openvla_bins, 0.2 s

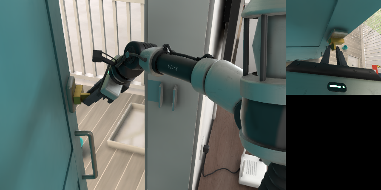R -163 8 996, -59 38 71, 22 -77 60, 22. Camera 1813, -1 -82 -57

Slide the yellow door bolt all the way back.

128 128 128 128 128 128 108
